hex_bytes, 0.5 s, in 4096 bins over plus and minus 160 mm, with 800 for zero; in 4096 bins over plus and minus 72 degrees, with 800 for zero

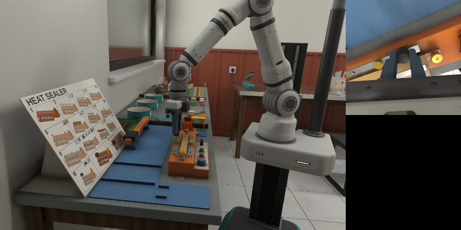R 24 309 898, 0 100 -1, 41 1 91, 20. Base. Camera 1201, 1 27 96, 100 -3 0

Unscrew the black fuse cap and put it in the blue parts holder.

A7D72D9C28018079A7FFF800800800
